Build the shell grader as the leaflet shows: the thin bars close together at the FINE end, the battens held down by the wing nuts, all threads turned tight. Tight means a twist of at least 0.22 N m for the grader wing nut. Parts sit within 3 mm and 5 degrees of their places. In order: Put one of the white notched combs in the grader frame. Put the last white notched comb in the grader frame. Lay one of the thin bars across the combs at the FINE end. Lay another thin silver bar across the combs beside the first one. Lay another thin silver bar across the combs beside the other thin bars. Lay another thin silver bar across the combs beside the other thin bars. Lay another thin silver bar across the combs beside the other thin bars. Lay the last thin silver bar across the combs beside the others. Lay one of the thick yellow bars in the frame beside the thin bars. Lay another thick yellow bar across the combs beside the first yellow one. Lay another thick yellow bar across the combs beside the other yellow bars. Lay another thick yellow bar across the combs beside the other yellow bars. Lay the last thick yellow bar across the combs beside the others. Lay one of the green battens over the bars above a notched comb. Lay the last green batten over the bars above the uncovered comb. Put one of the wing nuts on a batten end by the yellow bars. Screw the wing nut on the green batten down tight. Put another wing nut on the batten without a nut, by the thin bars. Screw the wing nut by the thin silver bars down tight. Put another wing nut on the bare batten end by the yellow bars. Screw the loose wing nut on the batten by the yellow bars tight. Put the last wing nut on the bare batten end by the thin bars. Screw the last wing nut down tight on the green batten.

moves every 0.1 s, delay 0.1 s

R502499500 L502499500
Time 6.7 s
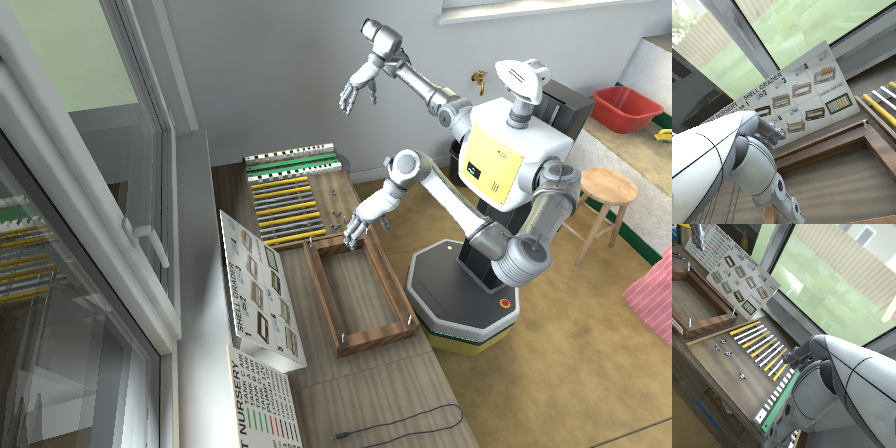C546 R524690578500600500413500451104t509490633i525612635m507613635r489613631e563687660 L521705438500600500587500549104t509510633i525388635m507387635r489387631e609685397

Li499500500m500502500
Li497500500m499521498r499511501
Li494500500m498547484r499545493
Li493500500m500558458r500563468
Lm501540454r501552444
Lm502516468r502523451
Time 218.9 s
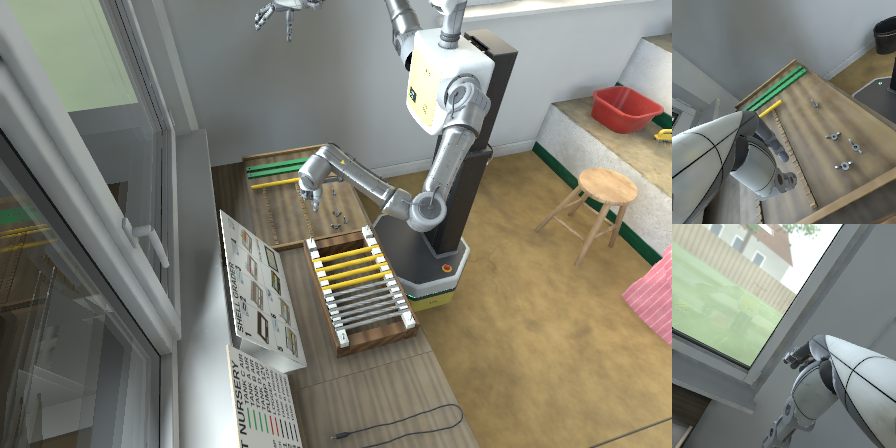C546 R443650641458590488410457490104t509490633i525612635m507613635r489613631e542604717 L480740503503599489528488405008t516467634i517432635m507453580r489457571e563705458

L471503545503501502500
L471503544503501502500
L471503544503500502500
L471503544504500502500
L471503544504501502500
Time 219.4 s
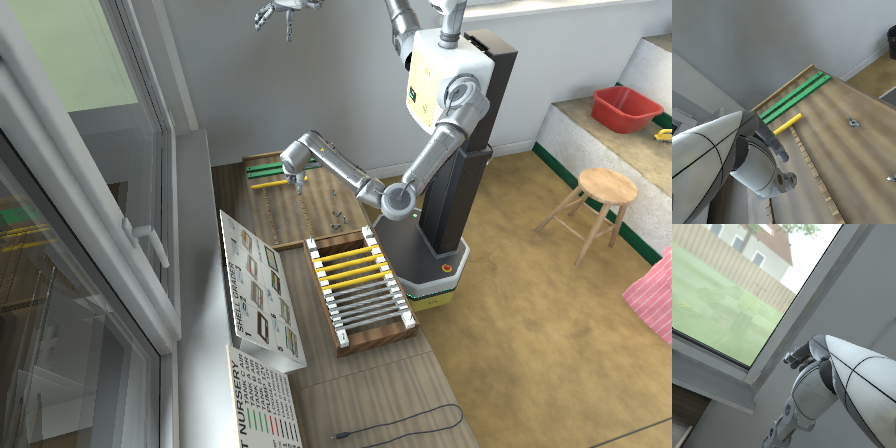C546 R443650642458590488410457490104t509490633i525612635m507613635r489613631e542604717 L463742531502600495527494404008t516467634i517432635m507453580r489457571e542708476

L472505543
L473509541502500502500
L477513535502500502500
L482516527
L486519521501500502500
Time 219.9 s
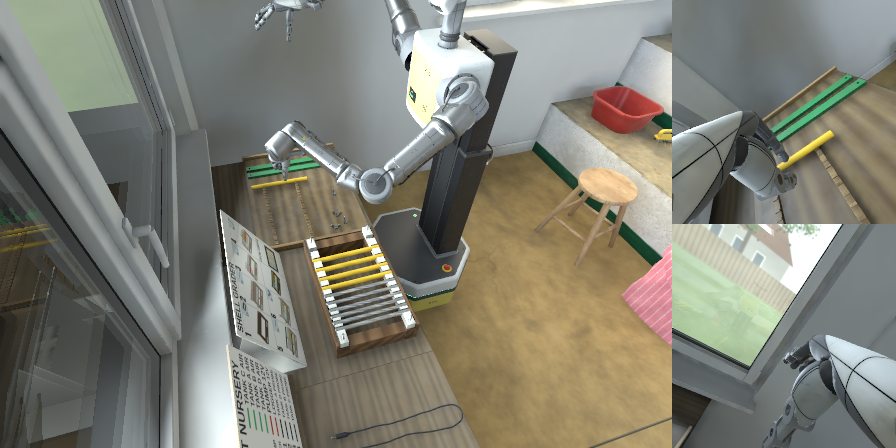C546 R443650642458590488410457490104t509490633i525612635m507613635r489613631e542604717 L449747553501600499526499403008t516467634i517432635m507453580r489457571e530709494

L488523518501500501500
L490522515
L494517510
L497509505
L500503500
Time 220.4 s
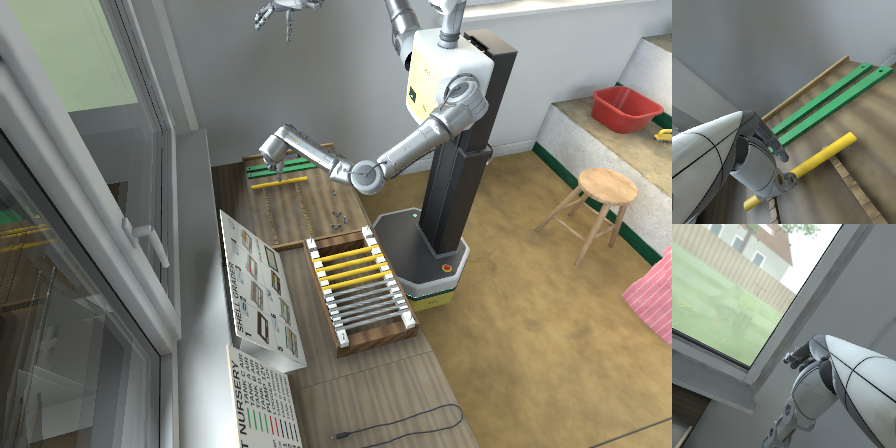C546 R442650642458590488410457490104t509490633i525612635m507613635r489613631e542604717 L444758562501600500526500403008t516467634i517432635m507453580r489457571e527710503

L501500499
hold
hold
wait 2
L502499499
hold
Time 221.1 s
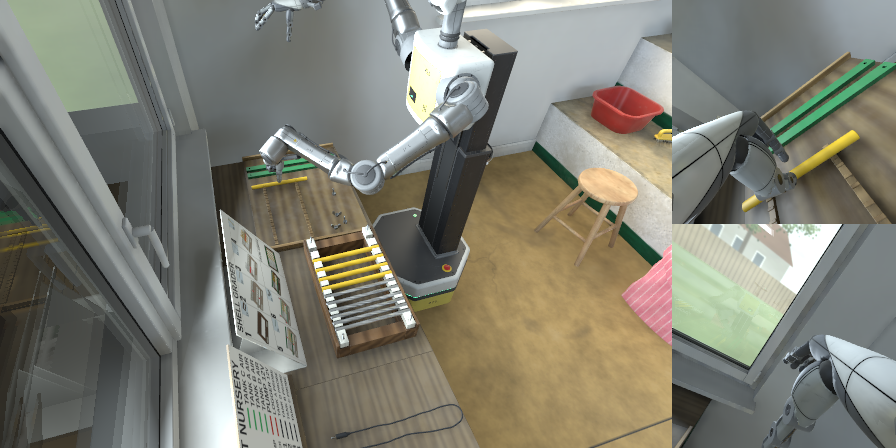C546 R443650642458590488410457490104t509490633i525612635m507613635r489613631e542604717 L443758562500600500526500403008t516467634i517432635m507453580r489457571e527711503

hold
hold
L502504499
L502508499
L502511499
L502511499
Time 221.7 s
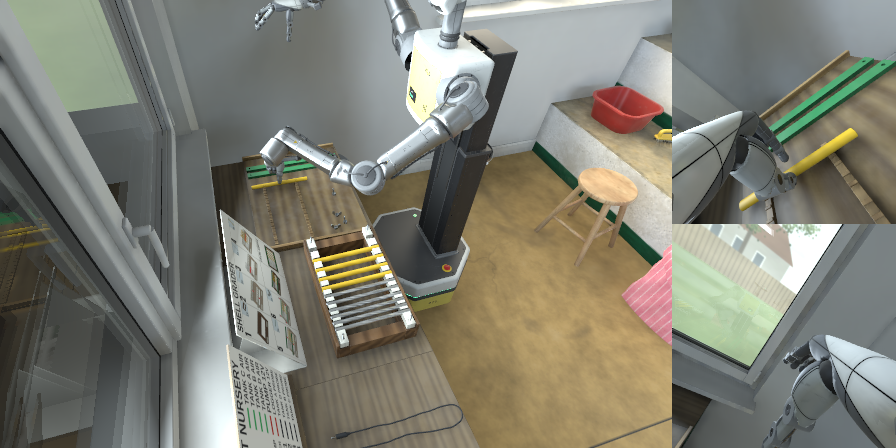C546 R443650642458590488410457490104t509490633i525612635m507613635r489613631e542604717 L443761561500600500526500403008t516467634i517432635m507453580r489457571e528712504

L503511499
L502509500
hold
L501500499
hold
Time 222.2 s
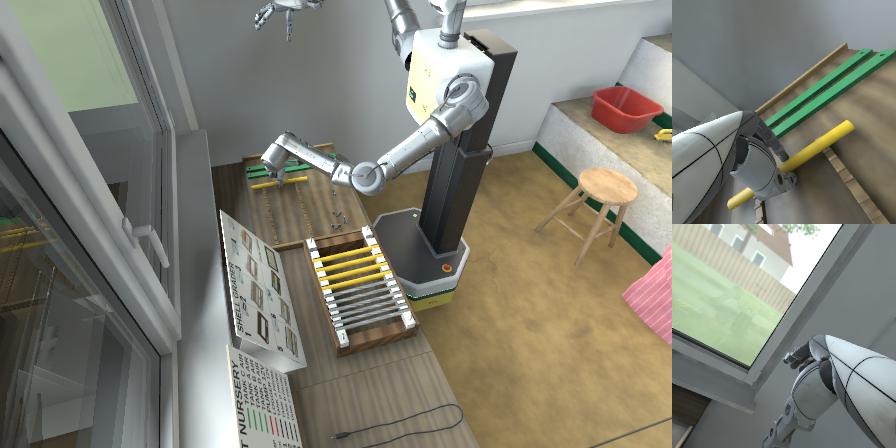C546 R443650642458590488410457490104t509490633i525612635m507613635r489613631e542604717 L444766561500600500526500403008t516467634i517432635m507453580r489457571e528713504

Lt500498500i500502500
Lt500496500i500504500
hold
Lt500497500i500504500
Lt500499500i500501500
Lt500495498i501505498m500500499r500500499
Lt501491497i502509497m500500496r500500497
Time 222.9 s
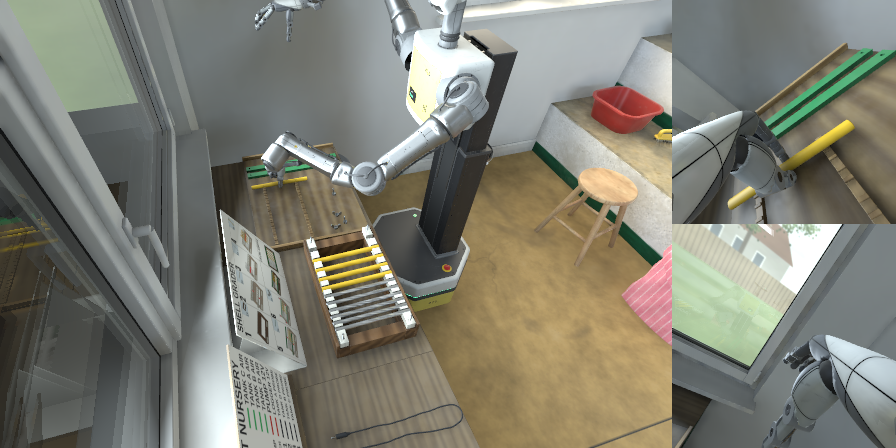C546 R443650642458590488410457490104t509490633i525612635m507613635r489613631e542604717 L444766561500600500526500403004t516464634i517434636m507453580r489457571e528713504

Lt501490497i502511497
Lt500491498i501510497m500500497r500500497
Lt500491497m500500497r500500497
Lt500490497m500500497r500500497
Lt501490497m500500497r500500497
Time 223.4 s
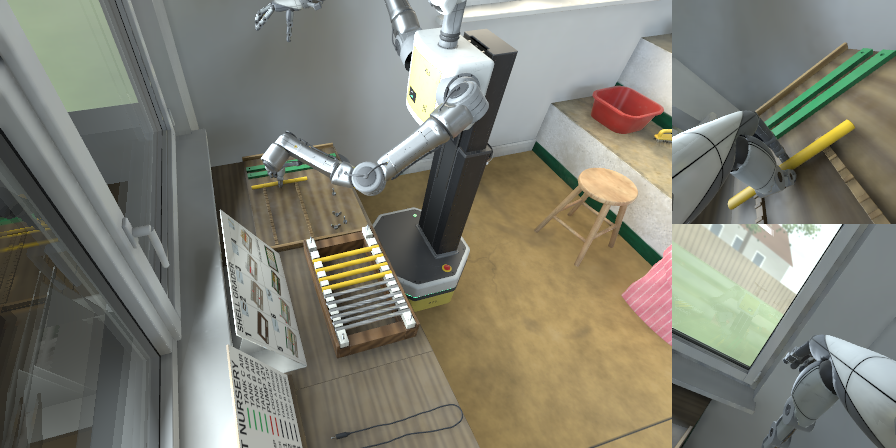C546 R443650642458590488410457490104t509490633i525612635m507613635r489613631e542604717 L444766561500600500526500403003t516463634i517436635m507453575r489457567e528713504

Lt501491497m500500497r500499497
L501496500t501491497m500500497r500499497
L501490500t501491497m500500497r500499497
L502482498t501490497m500500497
L504474496t501490498m500499497r500499498
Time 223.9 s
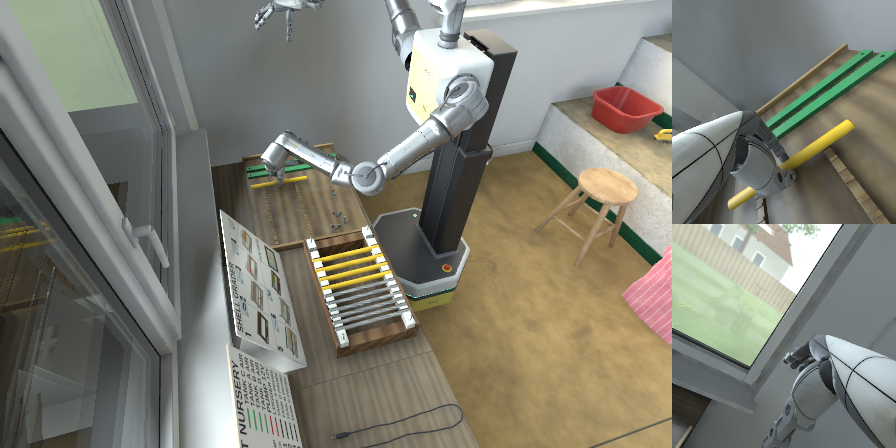C546 R443650642458590488410457490104t509490633i525612635m507613635r489613631e542604717 L444764561500600500526500403003t516463634i517436635m507452571r489455562e528713504

L507466492t501490498
L510457487t501490497r500498499
L516458479t501490497
L523466469499500499500t501490497
L529477461498500499500t501491497i502510497
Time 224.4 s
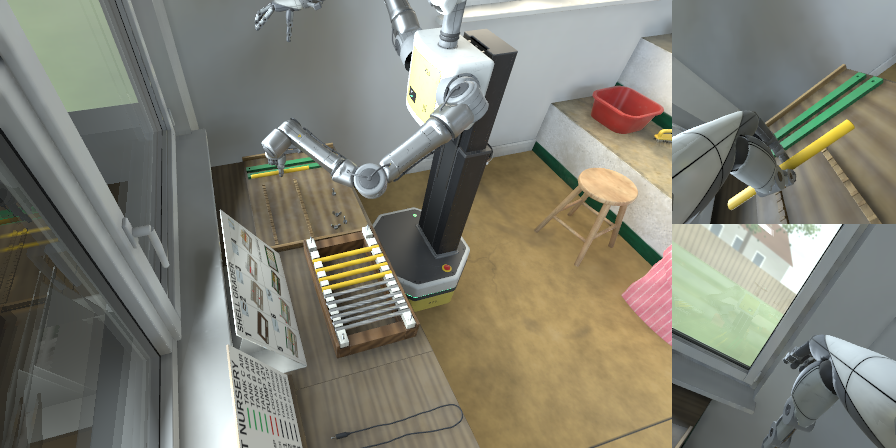C546 R443650642458590488410457490104t509490633i525612635m507613635r489613631e542604717 L449744554499600499526500403003t516463634i517436635m507451568r489453560e531708491

L532488457498500498500t501491497
L532495455498500498500t501490497
L533498455498500498500t500490497
L533497455497499498500t500490497
L533497455t501490497
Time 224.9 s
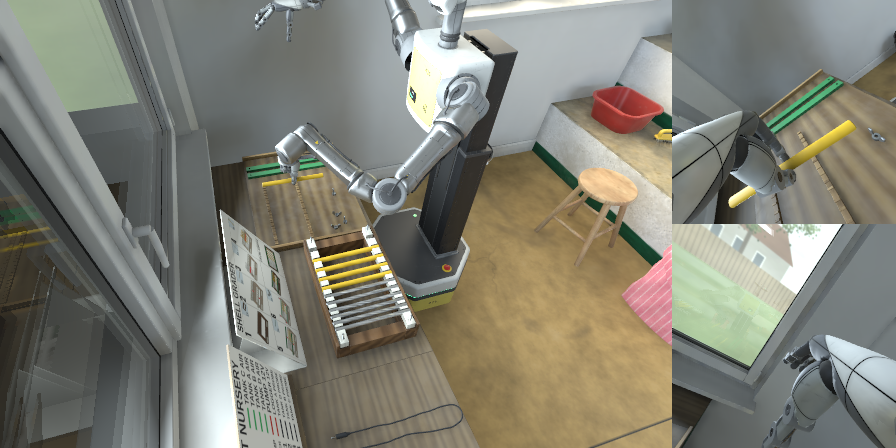C546 R443650642458590488410457490104t509490633i525612635m507613635r489613631e542604717 L464739531501600495526495404003t516463634i518436635m507451568r489453560e547708472

L533497455498500499500t501490497
L533497455497500498500
L533497455497500498500
L533497455498500498500
L533497454498500498500
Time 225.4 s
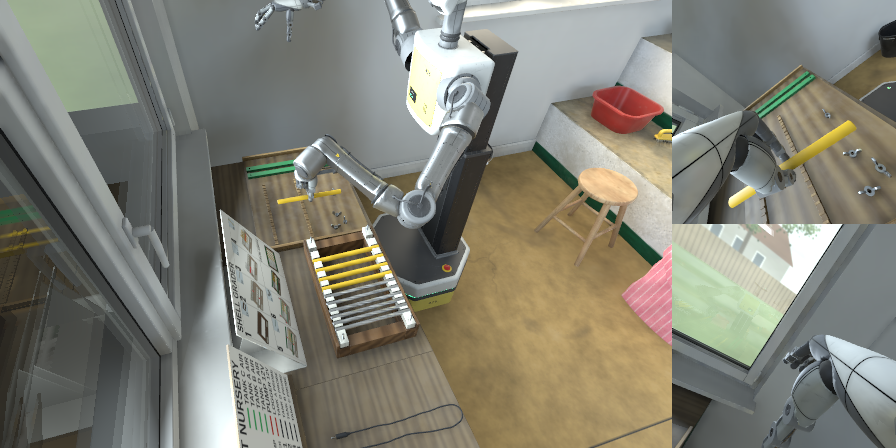C546 R443650641458590488410457490104t509490633i525612635m507613635r489613631e542604717 L480738507502600490527490404003t516463634i518436635m507451568r489453560e565705457

L533497455497500498500
L533498455497499498500
L532497455497499499500
L531499457498500499500
L529504462498500498500
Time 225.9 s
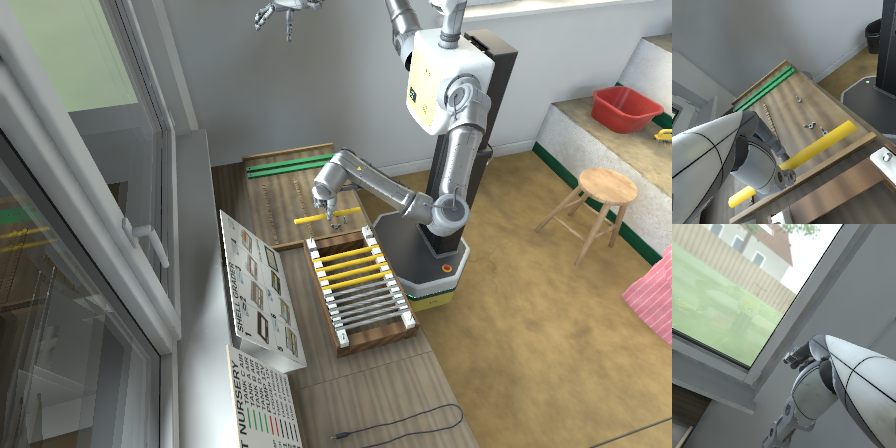C546 R443650641458590488410457490104t509490633i525612635m507613635r489613631e542604717 L495737484503599486528486405003t516463634i518436635m507451568r489453560e580699448

L523512470
L515519479498500499500
L509522488
L505518494
L503511498
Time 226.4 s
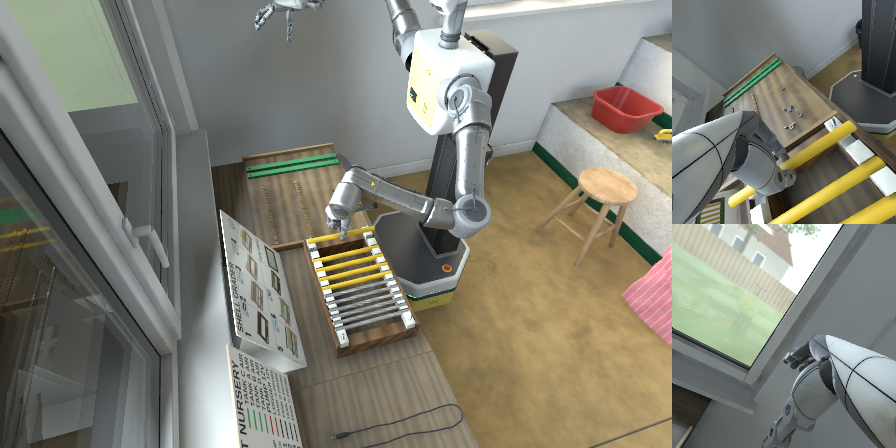C546 R443650641458590488410457490104t509490633i525612635m507613635r489613631e542604717 L505745469505599484528483405003t516463634i518436635m507451568r489453560e592698445

L502504500
hold
hold
hold
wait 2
L500499502
